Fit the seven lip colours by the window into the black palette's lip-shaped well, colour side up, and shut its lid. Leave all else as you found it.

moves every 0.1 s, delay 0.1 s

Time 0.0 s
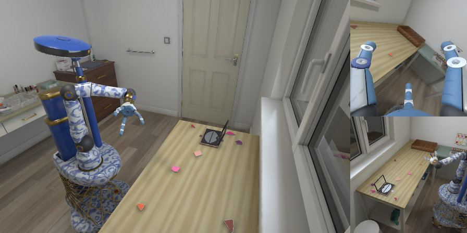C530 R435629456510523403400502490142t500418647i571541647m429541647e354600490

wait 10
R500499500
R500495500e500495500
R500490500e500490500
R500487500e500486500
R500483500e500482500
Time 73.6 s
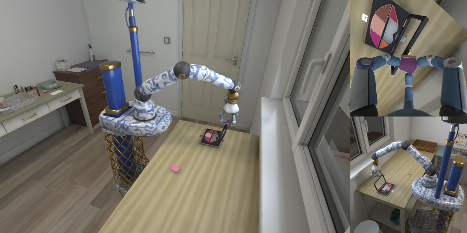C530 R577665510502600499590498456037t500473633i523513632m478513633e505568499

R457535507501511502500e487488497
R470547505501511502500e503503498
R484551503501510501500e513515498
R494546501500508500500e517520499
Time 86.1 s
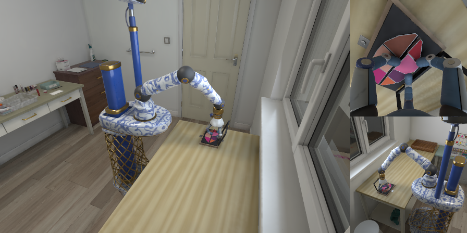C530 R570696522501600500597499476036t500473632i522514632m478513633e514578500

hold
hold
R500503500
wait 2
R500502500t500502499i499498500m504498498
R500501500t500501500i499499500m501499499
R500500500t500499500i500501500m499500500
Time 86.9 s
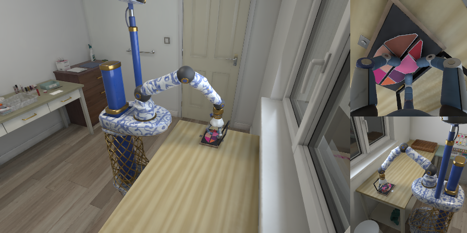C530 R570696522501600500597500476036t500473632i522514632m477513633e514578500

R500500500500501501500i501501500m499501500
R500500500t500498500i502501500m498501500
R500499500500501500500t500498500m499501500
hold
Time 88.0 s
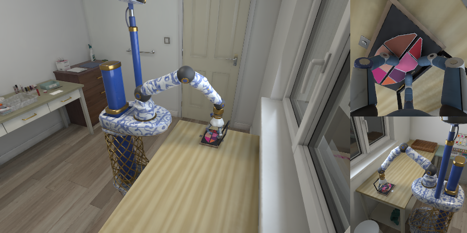C530 R570695522500600500597500475043t500470632i525515632m475515633e514578501

R505496513
R505498517
R505501518
R504503514e506506506
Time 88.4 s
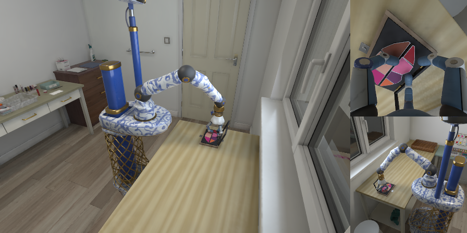C530 R572694530500600500597500475043t500470632i525515632m475515633e516578505

R503504508e504506502
R502504503
R501502500
R502501499
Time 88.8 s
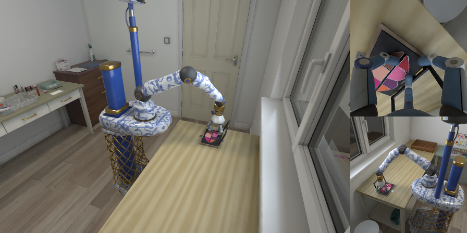C530 R573696532500600500597500475043t500470632i525515632m475515633e517580505

R502500498
R502500498
R502500498
R502500499
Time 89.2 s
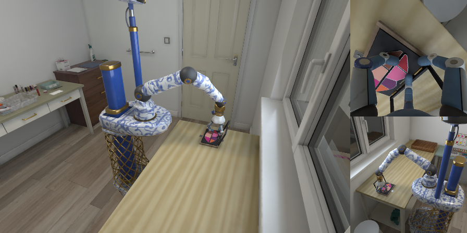C530 R574696531500600500597500475043t500470632i525515632m475515633e517581505

R502500499
R501497500
R500494500
R498489499
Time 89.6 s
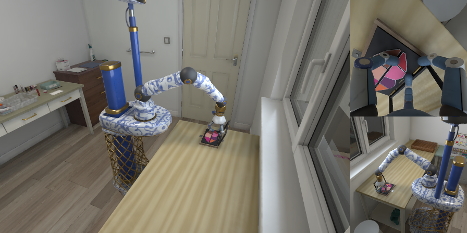C530 R575695531500600500597500475043t500470632i525515632m475515633e517580505

R497486499
R498491499
R499497500
hold
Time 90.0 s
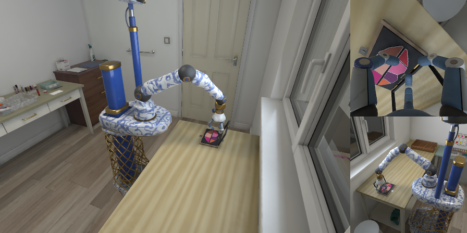C530 R574691530500600500597500475043t500470632i525515632m475515633e515577505

hold
R494491502499501499500t500498500i502501500m498501499
R489481503499501497500t500494505i507504507m493504506
R490472498498502494500t500492507i507504507m493504507
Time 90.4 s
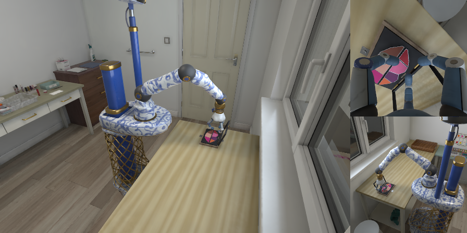C530 R572688531501600499597499474045t500469632i526515633m474515633e512573506

R494467490497504492500
R504469480496505490500
R514474471496505489500t500499501e482482497
R520477467497504489500
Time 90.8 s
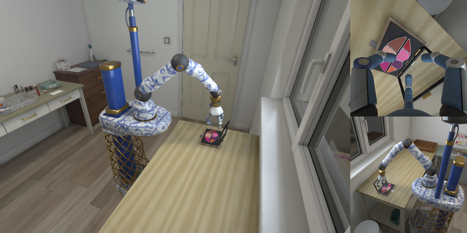C530 R572675525515599494594484469060t500462639i533519639m467519640e503561507

R522480467497504490500
R528492472498503494500
R532506479499501497500
R521519488
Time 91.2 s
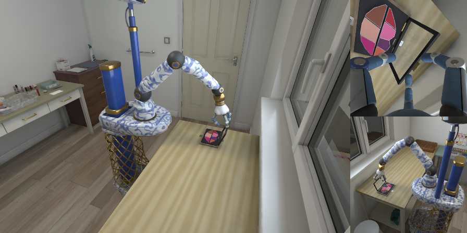C530 R586670510526596490589472465060t500462639i533519639m467519640e504563504

R504523497499500499500
R490513505
R482500508
R477492509e486484505
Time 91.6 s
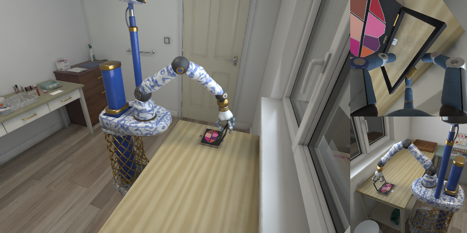C530 R584676511527596489589471465060t500462639i533519639m467519640e505563505

R476491509e484483505
R473493510e484482507
R471496512e485483509
R470500512
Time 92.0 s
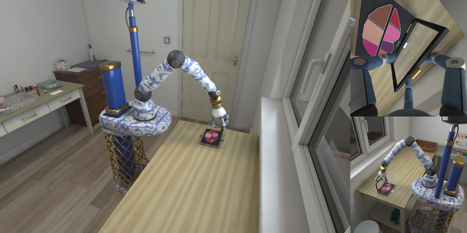C530 R573673515527596489589471465060t500462639i533519640m467519640e498556509

R469505512
R469510513i500499500
R471514512
R474517510
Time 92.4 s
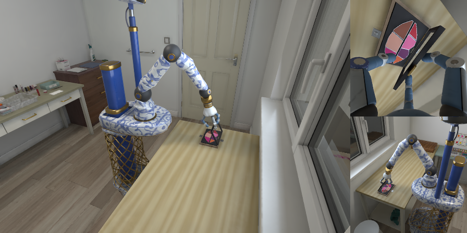C530 R560676520527596489589470465060t500462639i533519640m467519640e495551516

R477521509
R482522507500500500500
R485523506e513506531
R488522505e514509527
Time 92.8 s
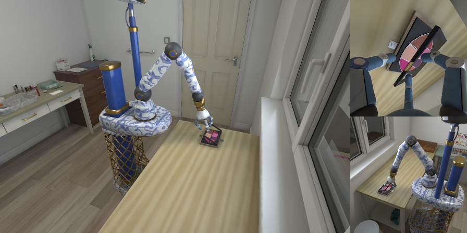C530 R550685524528596489589470465060t500462639i533519640m467519640e499552528

R491519504e513510508
R493515502e510509491
R496510501
R498507501
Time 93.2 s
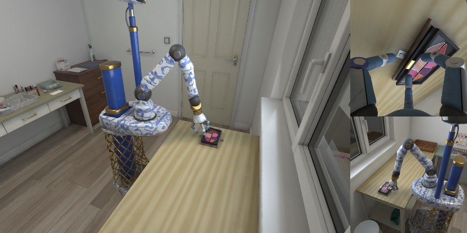C530 R547692525527596489589471465060t500462639i533519640m467519640e503556528

R500507501
R500507501
R500508500i500500501
R501508500
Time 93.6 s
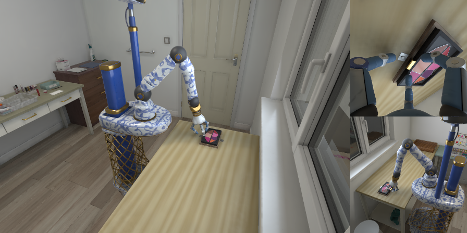C530 R546694526528595489589470465061t500462639i533520638m467521638e504557525

Rm500498501
hold
Ri501499502m501497502
Ri501499503
R500509500
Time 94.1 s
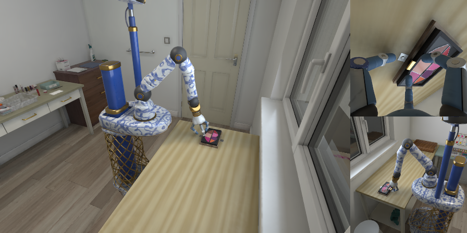C530 R546694526528595489589470465061t500462639i532519638m466520638e504557525

R500510500m501497503
Rm502496503
Ri502498503
Ri502498504
R501511500m502495503
R501509500t500499502i504499506m499496506
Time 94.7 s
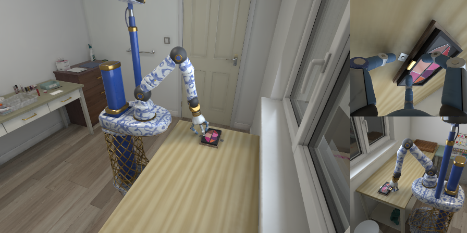C530 R546694526529595488588469465061t500462639i533520639m467520639e504557524

R501503500t500494507i510503511m493499511
R500496499t500488507i518507511m486503511
R500490499t500488504i522510507m481506508
R499485499502500501500t500492501i514506501m481507503e487488521
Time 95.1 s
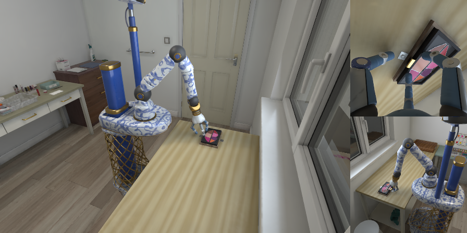C530 R546691526528595489589470465079t500453646i544524649m460521649e501555528

R498479501502499500500i500502497m495504498e482485514
R496475502503499500500i495499497m503502496
R494469501504500500500i495499498
R491464501503500500500i497499499m503500498
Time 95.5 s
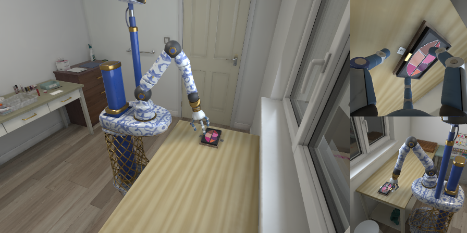C530 R545682526528596493589471464092t500447647i548527647m452526648e491547525

R489463503503499500500
R491468504503499500500
R494476502503499500500
R496486501
